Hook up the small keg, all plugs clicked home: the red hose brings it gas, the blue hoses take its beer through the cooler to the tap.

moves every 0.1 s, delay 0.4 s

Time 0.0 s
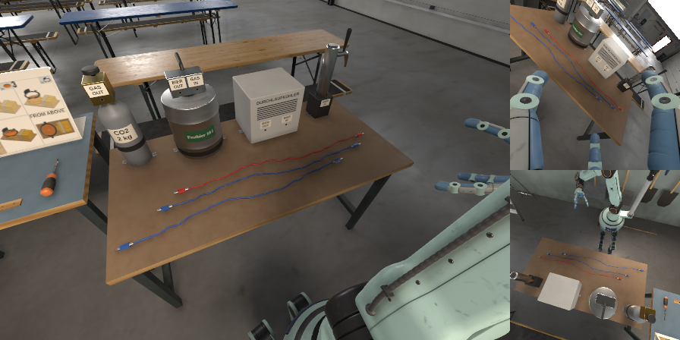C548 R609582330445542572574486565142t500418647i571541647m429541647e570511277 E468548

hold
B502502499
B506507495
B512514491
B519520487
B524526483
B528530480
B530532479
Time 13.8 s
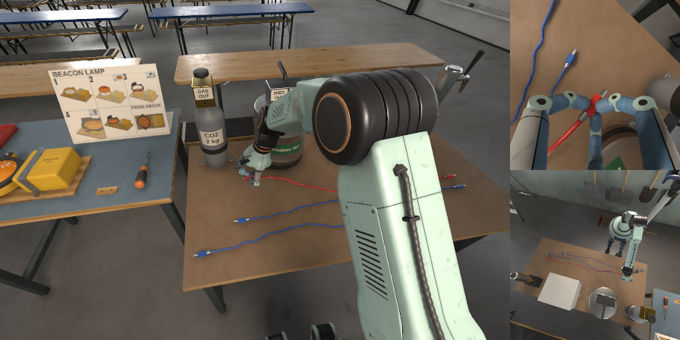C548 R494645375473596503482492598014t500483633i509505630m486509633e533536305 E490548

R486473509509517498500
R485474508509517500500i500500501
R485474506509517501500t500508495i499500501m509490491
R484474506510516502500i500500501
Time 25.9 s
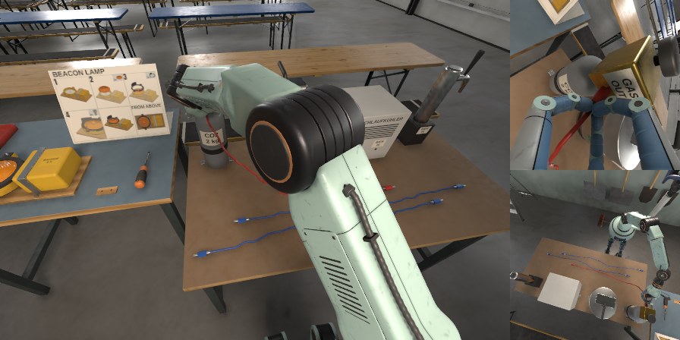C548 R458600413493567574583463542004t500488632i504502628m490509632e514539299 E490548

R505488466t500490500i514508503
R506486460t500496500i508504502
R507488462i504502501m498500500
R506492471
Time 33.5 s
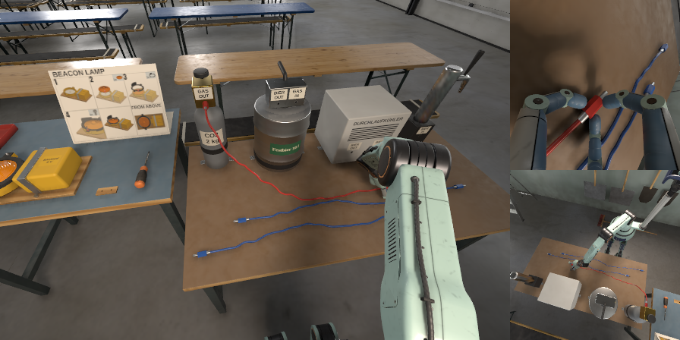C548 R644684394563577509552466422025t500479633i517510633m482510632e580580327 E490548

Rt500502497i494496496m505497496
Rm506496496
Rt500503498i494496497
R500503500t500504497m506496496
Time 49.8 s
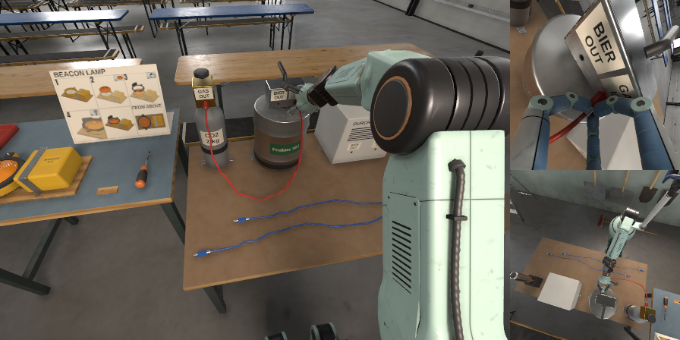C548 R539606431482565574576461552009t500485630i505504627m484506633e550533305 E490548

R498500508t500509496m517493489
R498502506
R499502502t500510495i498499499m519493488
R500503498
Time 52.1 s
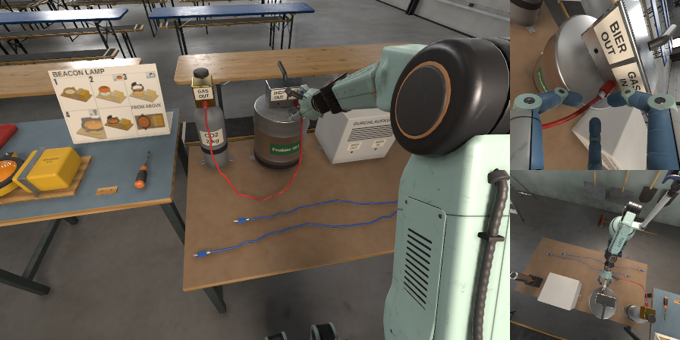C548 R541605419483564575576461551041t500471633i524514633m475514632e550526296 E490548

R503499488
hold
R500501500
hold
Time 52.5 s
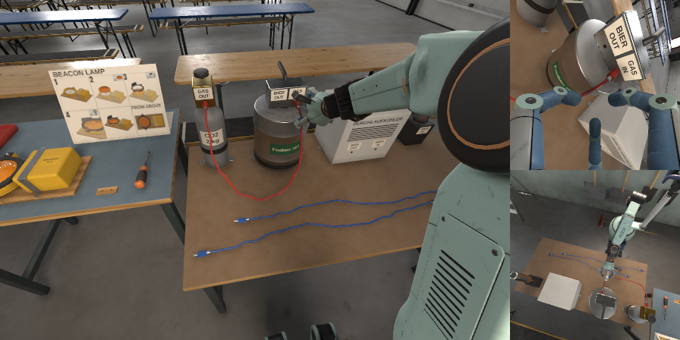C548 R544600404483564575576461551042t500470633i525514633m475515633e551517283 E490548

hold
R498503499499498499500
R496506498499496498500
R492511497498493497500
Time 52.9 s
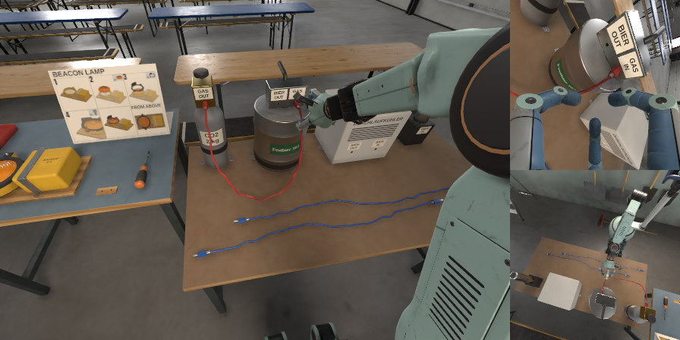C548 R544600402483564575576461551042t500470633i525514633m475515633e551516280 E490548

R489516495497489496500
R486521493497485495500
R485523492496484494500
R485523490496483494500
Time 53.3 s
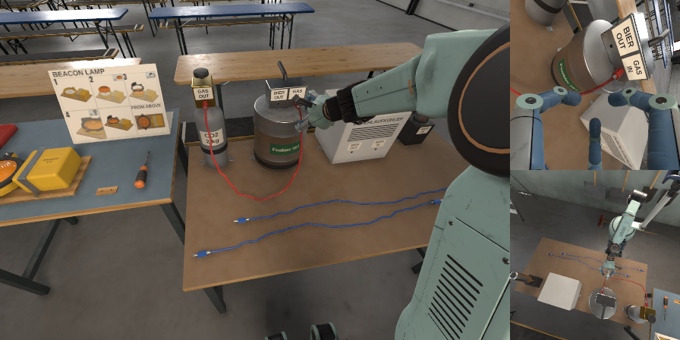C548 R543601401481565574574460554042t500470633i525514633m475515633e551516281 E490548

R485523489496482495500
R485523487496482496500
R486523486497482496500
R486522485497482496500
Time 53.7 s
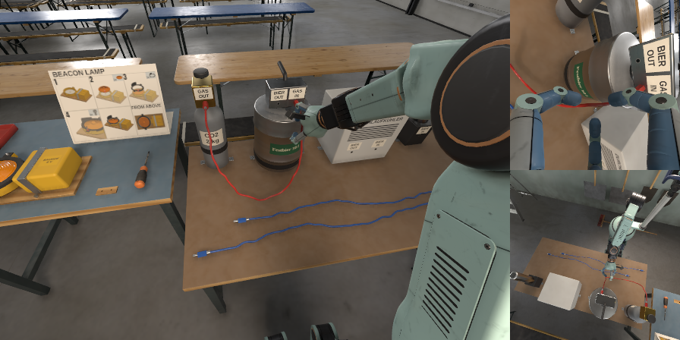C548 R536611398472571565556458571042t500470633i525514633m475515633e551518285 E490548

R486522485497482497500
R487521484497482498500
R488521483497482498500
R489520481497482498500
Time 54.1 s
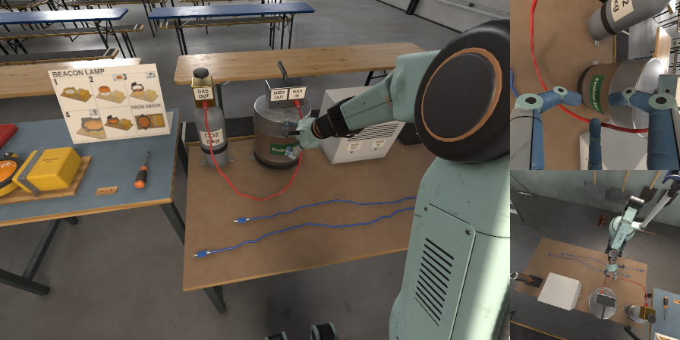C548 R531619393462575554535458584042t500470633i525514633m475515633e551521289 E490548

R489520480497481498500
R489519480497481499500
R490518479497482500500
R491517479497482501500
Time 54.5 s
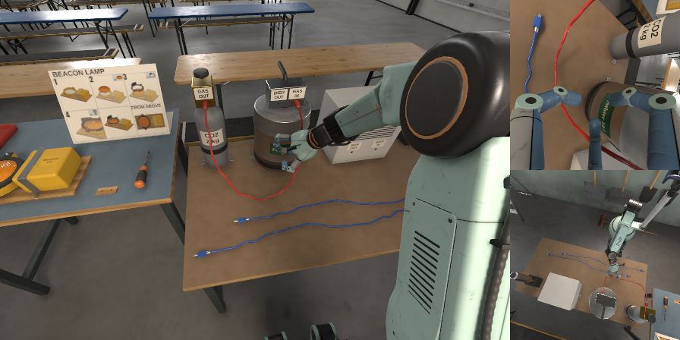C548 R524630384452579537506461592042t500470633i525514633m475515633e551524294 E490548

R491517477497481501500
R493515477497482501500
R493515477498482502500
R492516478498483503500
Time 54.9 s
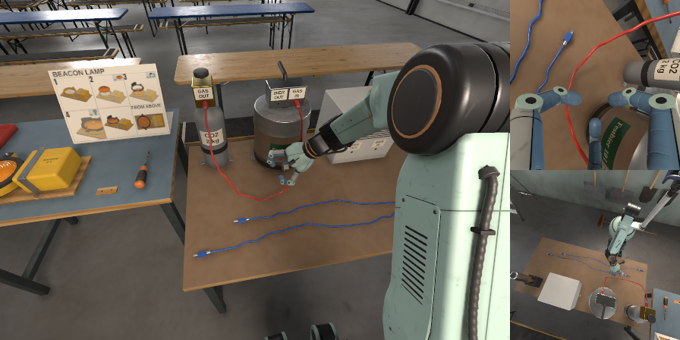C548 R519638375445581520480464591042t500470633i525514633m475515633e551528298 E490548

R490518480498486502500
R486520485498490502500
R483523490499494502500
R480526494499497501500
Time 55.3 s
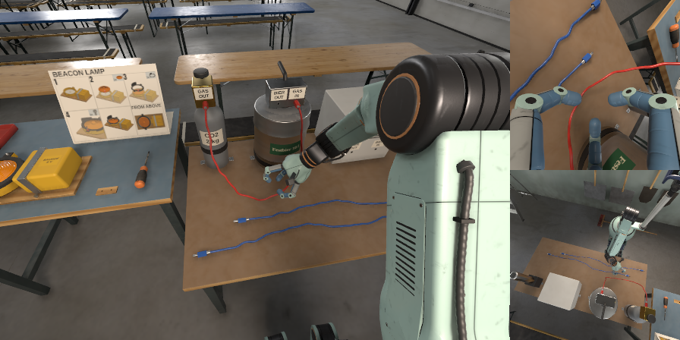C548 R516645364440580502457466584042t500470633i525514633m475515633e551531303 E490548

R478529496
R477530497
R478529496
R480527496
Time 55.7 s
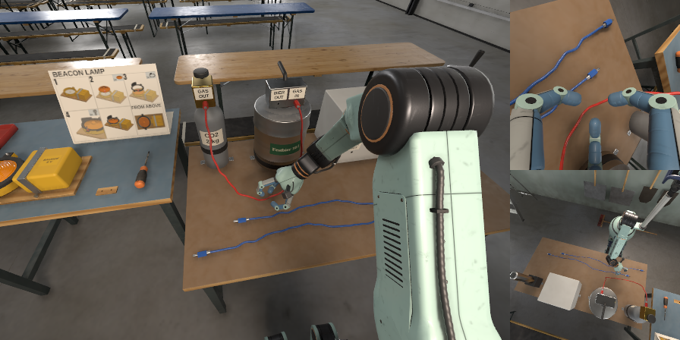C548 R510653358439579493448466578042t500470633i525514633m475515633e549537308 E490548

R483522497
R488515498501500500500
R493510499
R497504499
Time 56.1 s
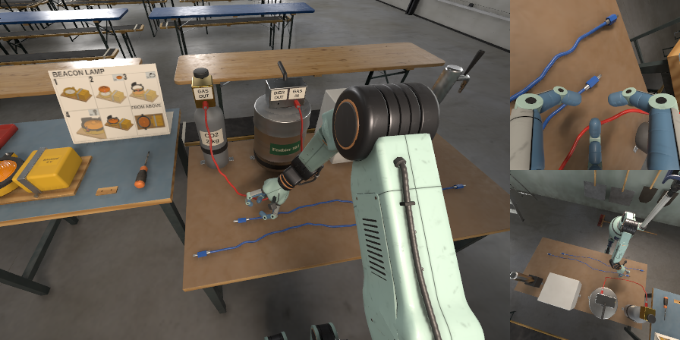C548 R499667356439578491447467578042t500470633i525515633m475515633e544545314 E490548

R499501500
hold
hold
R495503499
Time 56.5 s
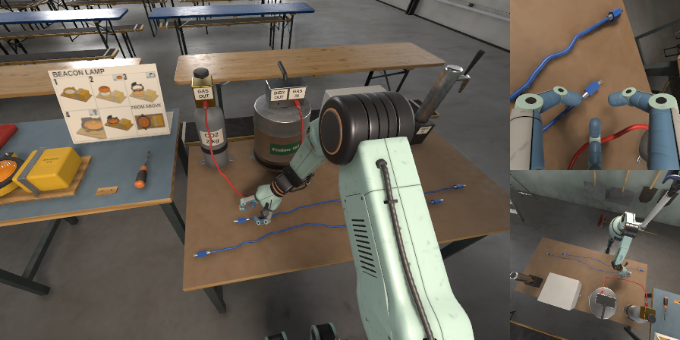C548 R495673356439579492447467578042t500470633i525514633m475515633e540549317 E490548

R490507498
R485512497
R482516497
R486517498
R493517498
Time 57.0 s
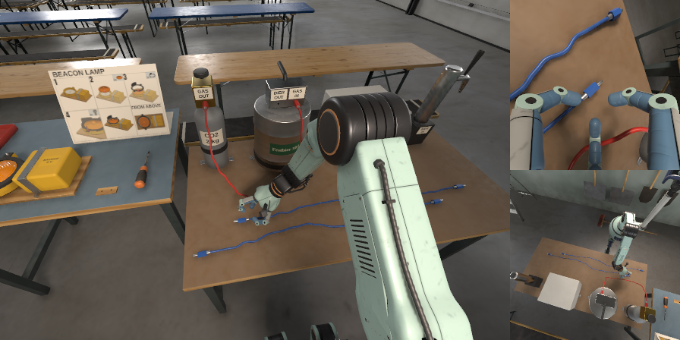C548 R493674355439578492447467578042t500470633i525514633m475515633e539550317 E490548

R498513499500501500500
R499508500
R500503500
hold
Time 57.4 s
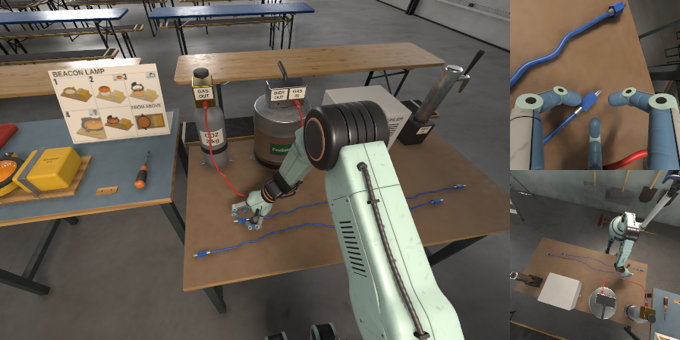C548 R487681354439579492447467578042t500470633i525515633m475515633e535555319 E490548

hold
R500500500
hold
hold
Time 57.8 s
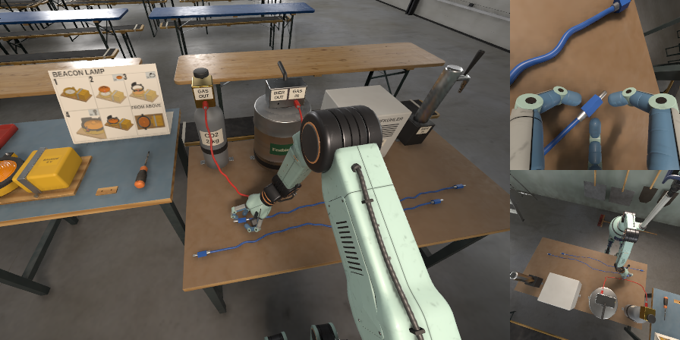C548 R487684354439579492447467578042t500470633i525514633m475515633e534558321 E490548

hold
hold
hold
hold
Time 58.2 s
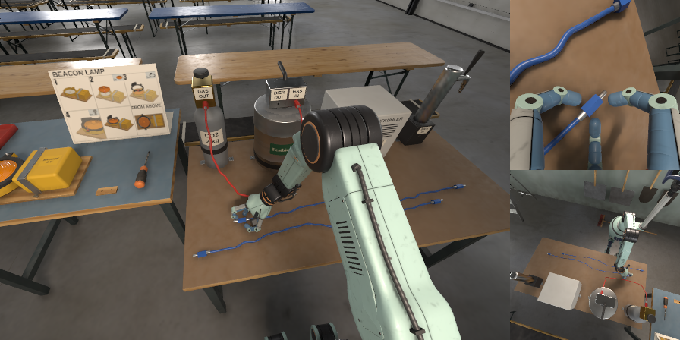C548 R487684354439579492447467578042t500470633i525514633m475515633e534558321 E490548

R500501500t500505500i497498500m503498500
R500502500t500507500i496497500m504497500
R500502500i496497500m505497500
R500502500t500504500i496498500m505497500
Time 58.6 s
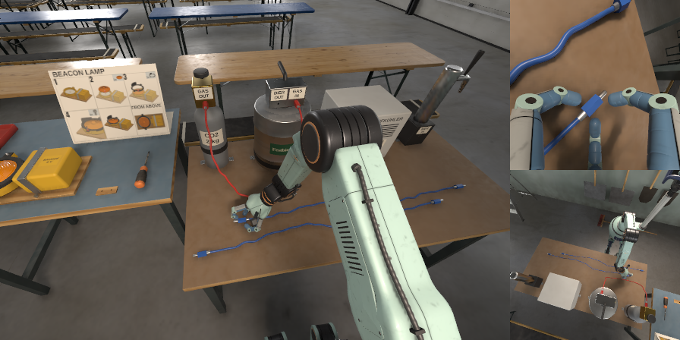C548 R487684354439579492447467578042t500470633i525514633m475515633e534558321 E490548

R500502500t500503500i496498500m505498500
R500503500t500503500i496498500m505498500
R499503500t500503500i496498500m505497500
R499504501t500504500i496498500m505497500
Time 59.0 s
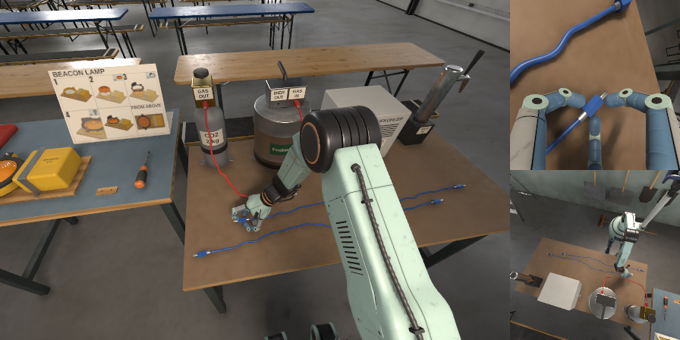C548 R487684354439579492447467578032t500477633i521512633m479512633e534558321 E490548

Rt500504500i496498500m502498500
R499503501t500499500i496497500m499500499
Ri496497500
Rt500501499i499499499m502497498
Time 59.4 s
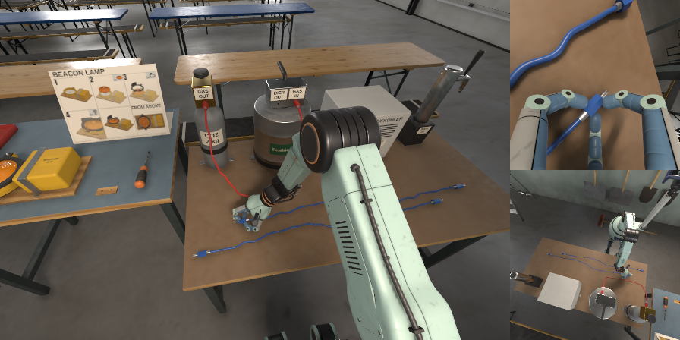C548 R487685354439579492447467578022t500480633i517510633m485509633e534558321 E490548

Rt500505498i496498497m506496497
hold
hold
R500501500i497499499m504496498
R500499500
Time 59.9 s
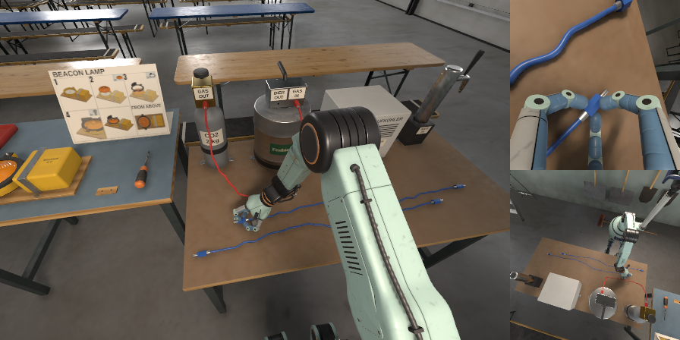C548 R487685354439579492447467578019t500480633i514507633m485510632e534558321 E490548

R499493501
R499485501500500500500m505495496
R501477501500501499500t500504498m505494496
R503472502499502499500t500505497i498499499m506494495
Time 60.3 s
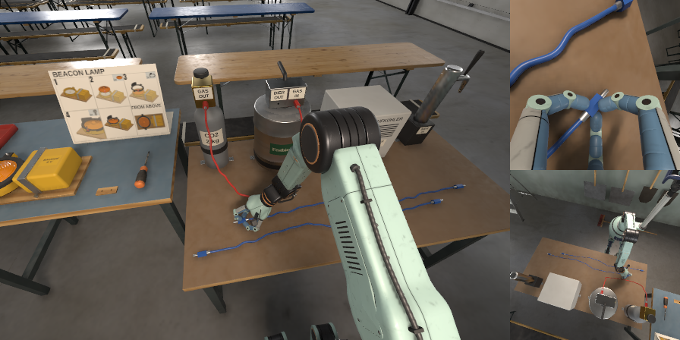C548 R487685354439579492447467578016t500482632i512507631m487510632e534558321 E490548

R506470504498505497500m507493495
R509472507497508495500m507493494
R513476511496511493500
R516481514496514491500
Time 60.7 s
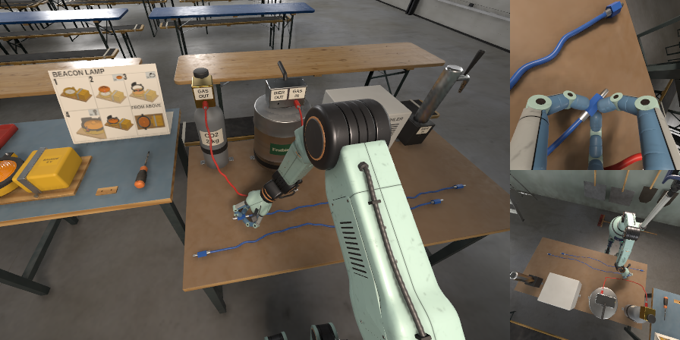C548 R487677354439579493448467579015t500482632i510506630m487509633e535554319 E490548

R518482516497516491500t500506496i498499500m507492493
R518482516498517492500
R518481516499517493500i499499501m507492494
R517480517500518493500
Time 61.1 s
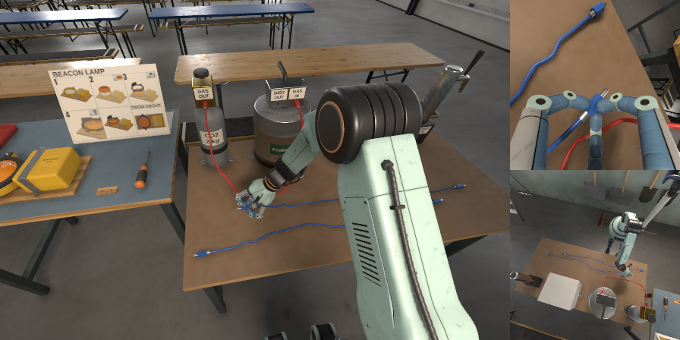C548 R492666358445584497457475587014t500482632i510506630m487509633e537544313 E490548

R517478517501518494500m507491493
R517477517501518495500i499499500
R518476518502519496500
R517475518503519496500
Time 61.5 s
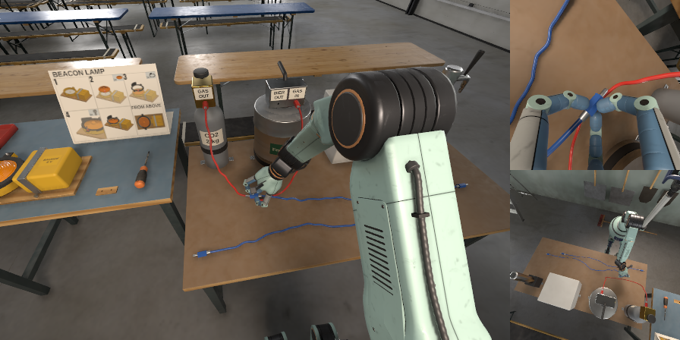C548 R500658366456589507478482596014t500482632i510506630m487509633e539537307 E490548

R516475517503518497500t500507495i498499499m508490491
R516473518504518499500i500499500m508491492
R515472517505518500500t500506496i501500501m507491493
R515472516506518500500t500507496i500500501m508490492
